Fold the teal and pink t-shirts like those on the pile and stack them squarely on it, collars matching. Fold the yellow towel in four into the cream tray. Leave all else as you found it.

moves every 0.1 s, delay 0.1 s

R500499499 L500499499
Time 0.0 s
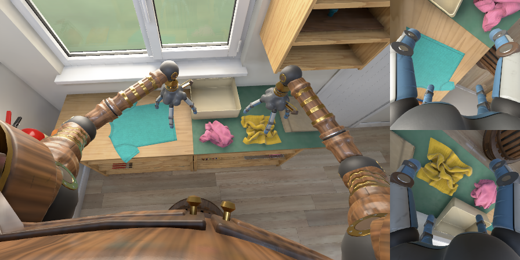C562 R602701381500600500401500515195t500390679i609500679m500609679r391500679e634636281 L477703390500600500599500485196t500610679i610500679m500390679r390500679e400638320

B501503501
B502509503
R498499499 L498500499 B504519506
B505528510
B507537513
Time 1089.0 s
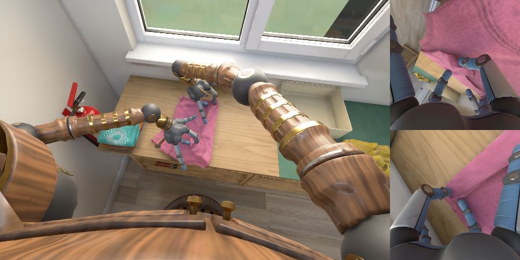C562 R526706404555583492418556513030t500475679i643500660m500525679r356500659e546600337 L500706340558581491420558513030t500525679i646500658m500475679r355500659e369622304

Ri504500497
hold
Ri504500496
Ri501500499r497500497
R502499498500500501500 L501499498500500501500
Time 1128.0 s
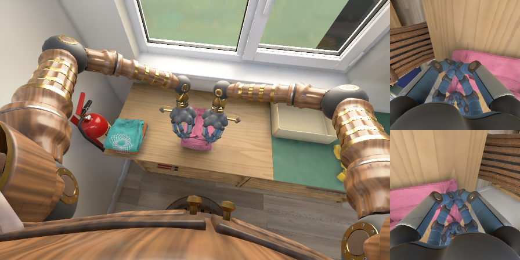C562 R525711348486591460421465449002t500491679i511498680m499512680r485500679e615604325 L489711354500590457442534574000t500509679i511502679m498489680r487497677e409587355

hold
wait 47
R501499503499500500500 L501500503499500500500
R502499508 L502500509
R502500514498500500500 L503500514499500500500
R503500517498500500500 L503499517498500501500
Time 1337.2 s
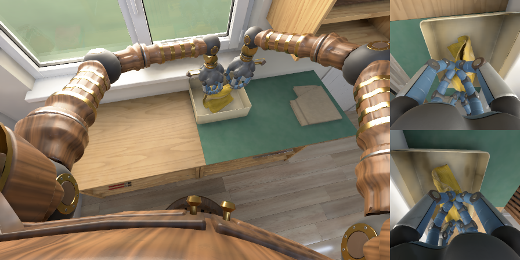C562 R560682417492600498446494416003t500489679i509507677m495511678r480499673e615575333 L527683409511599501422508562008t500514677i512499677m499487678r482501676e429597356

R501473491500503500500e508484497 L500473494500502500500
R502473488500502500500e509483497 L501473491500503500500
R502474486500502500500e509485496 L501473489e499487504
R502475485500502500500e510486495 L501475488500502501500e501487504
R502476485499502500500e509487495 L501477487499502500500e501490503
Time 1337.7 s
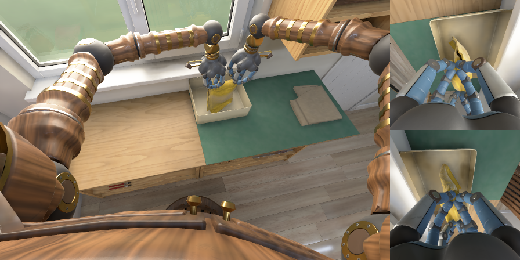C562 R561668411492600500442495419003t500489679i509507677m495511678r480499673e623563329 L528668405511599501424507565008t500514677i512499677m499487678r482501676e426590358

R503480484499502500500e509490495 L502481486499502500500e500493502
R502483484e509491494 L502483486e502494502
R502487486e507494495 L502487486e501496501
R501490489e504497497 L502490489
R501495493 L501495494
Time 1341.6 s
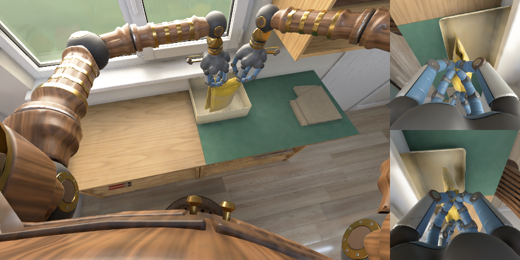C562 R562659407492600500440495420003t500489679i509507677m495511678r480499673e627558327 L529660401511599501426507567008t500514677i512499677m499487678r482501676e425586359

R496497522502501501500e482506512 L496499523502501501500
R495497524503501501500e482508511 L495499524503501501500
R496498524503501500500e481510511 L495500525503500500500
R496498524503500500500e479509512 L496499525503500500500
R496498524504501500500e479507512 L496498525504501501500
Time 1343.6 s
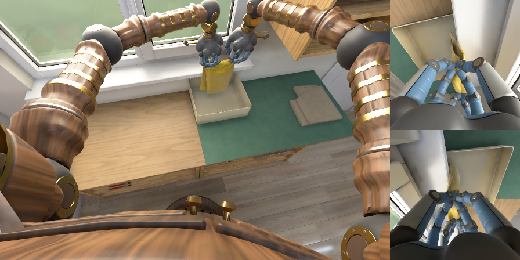C562 R557661441489599513437503422002t500488679i509507677m495510678r480499673e605567337 L524663436508599514428496569008t500515677i512499677m498487678r482501676e436583361

hold
hold
hold
hold
hold
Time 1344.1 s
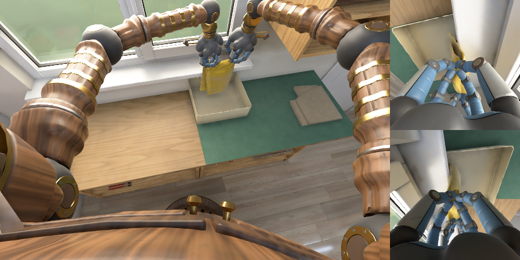C562 R557661441489599513437503422002t500488679i509507677m495510678r480499673e605567337 L524663436508599514428496569008t500515677i512499677m498487678r482501676e436583361

hold
hold
hold
hold
hold
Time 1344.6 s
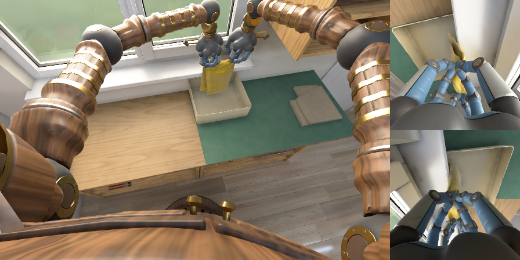C562 R557661441489599513437503422002t500488679i509507677m495510678r480499673e605567337 L524663436508599514428496569008t500515677i512499677m498487678r482501676e436583361

R500503498 L500504498
R500508497 L500508498
R500511496 L500511496
R501511493500500500500e494508503 L501511493
R503509487e502504500 L502510487
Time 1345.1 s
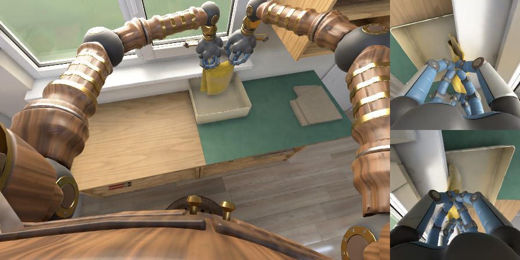C562 R557665440489599512437503422002t500488679i509507677m495510678r480499673e605569337 L524667435508599514428496569008t500515677i512499677m498487678r482501676e436586360

R504507481500500500500 L503507481499500500500
R504507478499500500500 L504506478
R504508478 L504506478499500500500e500505499
R503510481499500500500 L503509480e500505499
R503512483498499500500 L502512483498500499500e501508498
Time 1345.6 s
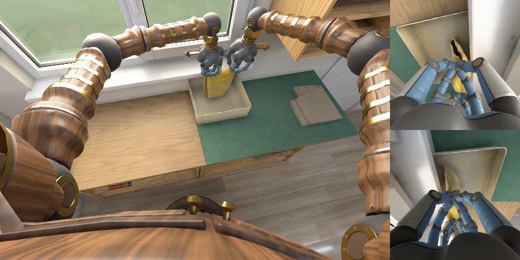C562 R559670432489599512437502422002t500488679i509507677m495510678r480499673e613569334 L526672427508599513428497569008t500514677i512499677m498487678r482501676e433589359

R502514485498499499500 L502513484
R503514485 L502514484498499500500
R503515485498499500500e500509499 L503515483
R503515485498499500500 L503514484499500500500
R502515485 L502514484499500499500
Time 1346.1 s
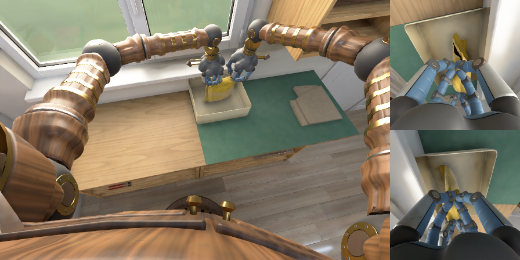C562 R561679423490599508439500421002t500488679i509507677m495510678r480499673e618572331 L528680417509599510427500568008t500514677i512499677m499487678r482501676e432594358

R502515485499500500500 L502514485499500499500
R502515485 L502514486499500500500
R503515486499500499500 L502515486498500500500
R502515486 L502515485
R502515486499500500500e498509499 L502515486499500500500e504508498
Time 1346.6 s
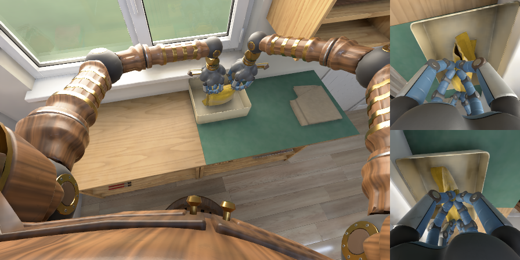C562 R562688415491599506439499421002t500488679i509507677m495510678r480499673e621577329 L529689410509599507427502568008t500514677i512499677m499487678r482501676e431600356

R502514487498500500500 L501514487e505507498
R502512489 L501512489499500500500e505509497
R501510491 L501510492e505507498
R501507493 L501507494e504505498
R500503496 L500503495e504503499
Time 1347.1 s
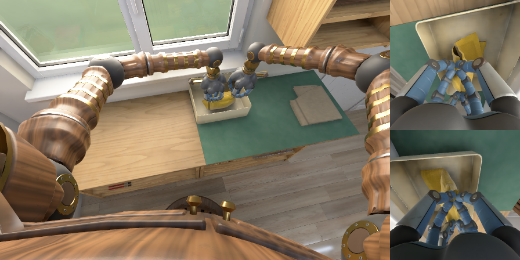C562 R563695410490599504439498421002t500488679i509507677m495510678r480499673e622579328 L530696405509599506427503568008t500514677i512499677m499487678r482501676e432603355

Le504501500
hold
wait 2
R500499499
L499499499
R500501499 L499501500
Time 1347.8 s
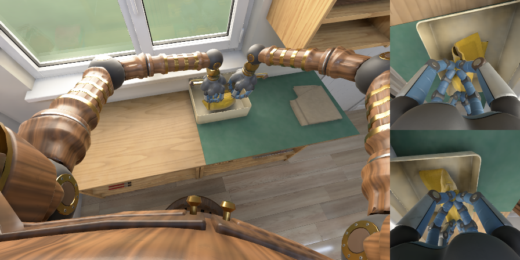C562 R563696409491599504439498421002t500488679i509507677m495510678r480499673e622579328 L530697404509599506427503568008t500514677i512499677m499487678r482501676e432604354

R499504501500500499500 L499503501
R498508504500500497500 L499506503500499500500
R498510506500500496500 L499508504
R498512507501499497500 L498510506500499499500
R498512509501499498500 L498511508501499499500
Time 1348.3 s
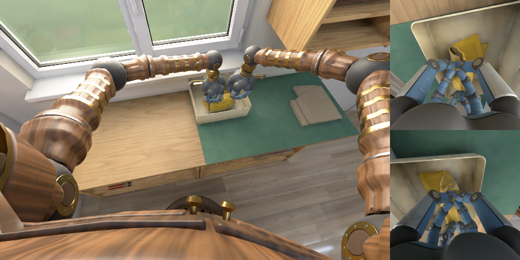C562 R563700412494600504440500420002t500488679i508507677m495510678r480499673e618582330 L530701406509599505426503568008t500514677i512499677m499487678r482501676e433605354

R498511511501499498500 L498511510501499500500
R497511512502499499500 L497510511501499501500
R498510513 L497510513
R498510513 L497510513501499500500
R497510514502499500500e477513506 L497510512502499500500
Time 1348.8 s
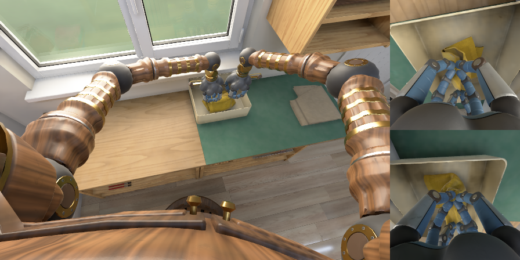C562 R562708420496600505441502419002t500488679i508507677m495510678r480499673e608590333 L529708413509599506425503566008t500514677i512499677m499487678r482501676e438608353

R496510513503499500500e478512505 L496510512503499500500
R497510512504500500500e480514504 L496510513503500500500
R497510512504501500500e479515503 L497510513504500501500
R497509512503500500500e477515503 L497510511
R498509511503500501500e479515502 L497509510503500500500
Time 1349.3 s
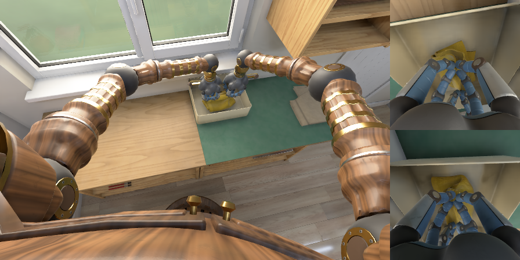C562 R560714427495599509442505419002t500488679i508507677m495510678r480499673e601594334 L528714421508599511425499566008t500514677i512499677m499487678r482501676e442610353

R498507509503500500500 L498507509503500500500
R498504506503500500500 L498505506
R499502502 L498503503502500500500
R500500500
hold
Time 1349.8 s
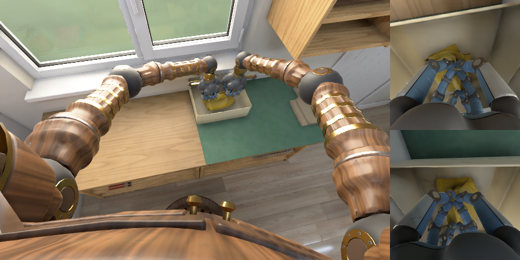C562 R560717431494599513442507419002t500488679i508507677m495510678r480499673e596598334 L527717425508599514425497566008t500514677i512499677m499487678r482501676e444611352

hold
R500498497 L499497498
R501493494 L500493494499500500500
R501487489499500499500 L501488490
R502482485497501499500 L502482485498500500500e496492504
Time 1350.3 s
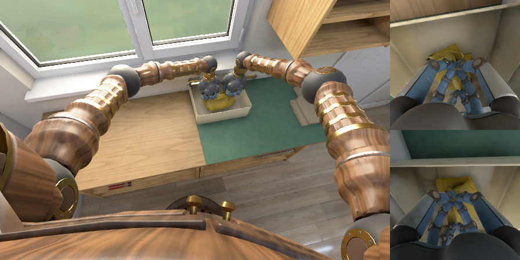C562 R560715429495599512442507419002t500488679i508507677m495510678r480499673e599595334 L527715423509599514425497566008t500514677i512499677m499487678r482501676e442610352

R503478482497501500500 L503478482497500500500e495490504
R503473482497500500500 L502473482496500499500e493490504
R502469483496500499500 L502470483496500499500
R501467486496500499500e508481501 L501469486496500500500
R501466488497500500500e508480502 L501468488497500500500
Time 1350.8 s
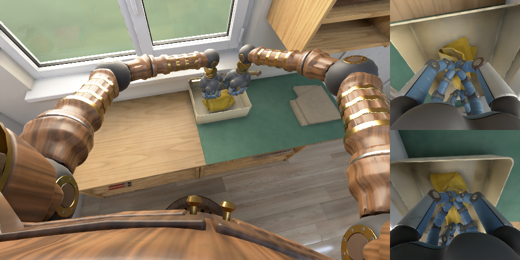C562 R561702421496600508441504419002t500488679i508507677m495510678r480499673e609587333 L528702415510599508425502566008t500514677i512499677m499487678r482501676e436605354

R501465490e509481500 L501466490
R501464491498500500500e508482499 L500466491498500500500
R500463492e504483502 L500465492498500500500
R500464493498500500500e503481501 L500466492498500500500
R499463494498500500500 L499464495498500500500
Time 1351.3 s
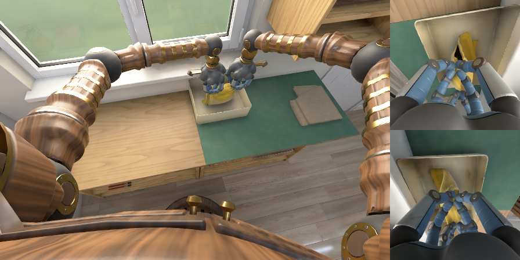C562 R562683417496600505441502419002t500488679i508507677m495510678r480499673e617573332 L529684410510599506425504566008t500514677i512499677m499487678r482501676e431598356

R498463495498500500500 L498465495498500500500
R498464495497500500500 L498465495498500500500
R499463496e497482502 L499464495498500499500e499483505
R498463496498500499500e496481502 L498465495498500500500
R497464496e495484503 L496465496498500500500
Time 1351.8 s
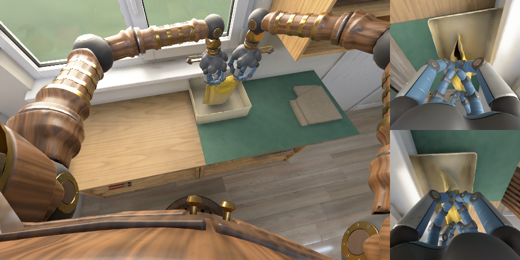C562 R561662414497600501442499419002t500488679i508507677m495510678r481499673e620559331 L528663408510599502424506565008t500514677i512499677m499487678r482501676e427587359

R495465496e495485503 L495466497
R492466497499500500500e493486503 L492468497
R487465497e490485504 L487466497
R480466495e488486505 L481466495
R476467494e486487506 L476467495499500500500
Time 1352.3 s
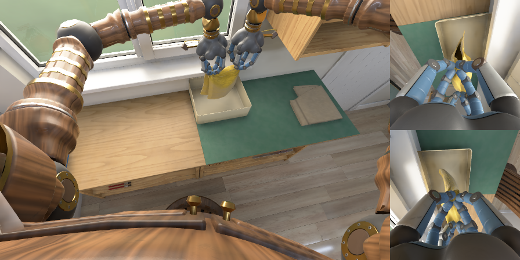C562 R556644413497600500442499419002t500488679i508507677m495510678r481499673e619550330 L524646406511599502425507565008t500514677i512499677m499487678r482501676e422579360

R474473493e484490507 L473474493
R473482494e483496508 L472482493
R472490495e481498509 L472490494
R471496494e480503510 L471496494
R469498494e478505511 L469498494
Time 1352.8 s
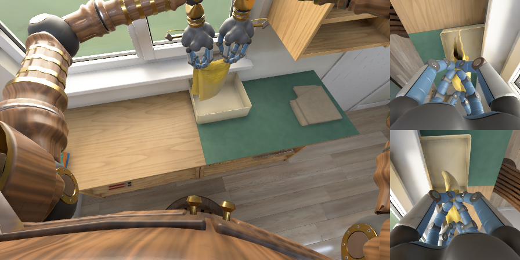C562 R542634411497600500442499419002t500488679i508507677m495510678r481499673e613543333 L509635404511599501425508565008t500514677i512499677m499487678r482501676e409574357

R466499493e476504511 L466498494
R464498493e474503511 L464498494
R464498494e472503511 L463498494
R464498494e473506510 L463499494
R465499495e471506510 L464499495
